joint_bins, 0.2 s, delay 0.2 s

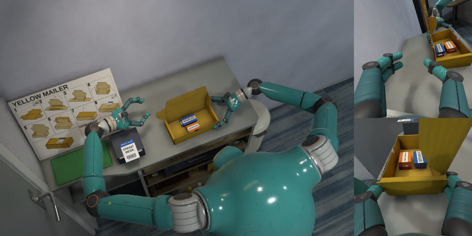R joints 45 52 -49 92 127 -49 11, 445 -62 881, 0 92 -40, 100 1 1, 104, tips 0 -61 146, 12 60 147, -12 61 147. L joints 45 63 -35 79 144 -59 -20, 538 210 992, 22 -94 -26, -90 -10 -43, 43, tips 0 30 145, 12 -30 147, -12 -30 147. Torso joints 481. Base. Camera -247 338 2332, 45 -16 -88, -39 -92 -4

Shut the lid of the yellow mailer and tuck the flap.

127 127 128 127 128 128 127 180 128 128 128 128 128 128 128 128 128 122 129 128 142 125 138 136 87 128 128 128 128 128 128 128 128 128 129 128 128 128
